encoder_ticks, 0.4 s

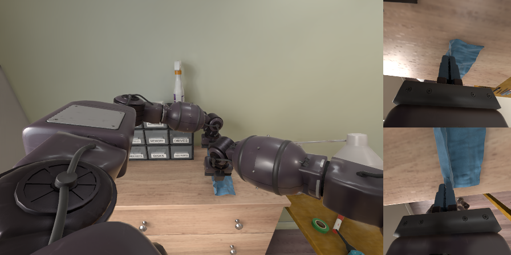R joints 97 -6 -85 65 -102 61 46, 484 330 96, 22 29 -93, 76 -65 -2, 2. L joints 66 78 -74 91 -88 77 75, 583 442 95, -2 3 -100, 74 -67 -3, 2. Torso joints 298. Camera 129 69 497, 61 69 -40, 75 -66 0
3147,1981,1078,2792,891,2737,2567,2,2796,2934,1208,3085,1046,2924,2905,2,298

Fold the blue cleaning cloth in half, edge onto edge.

3057,2020,1115,2764,960,2691,2476,0,2841,2803,1156,2965,1002,3040,2906,0,298
